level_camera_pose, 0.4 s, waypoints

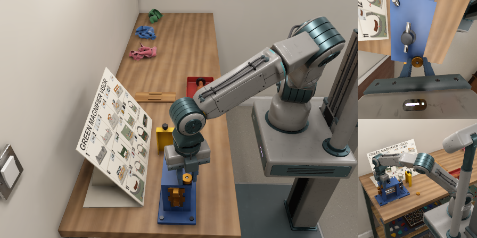R 12 661 526, 0 100 0, 97 0 23, 29. Base. Camera 1684, -1 65 76, 100 2 0
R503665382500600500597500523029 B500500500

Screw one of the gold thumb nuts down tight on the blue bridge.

R503666382500600500600500505000
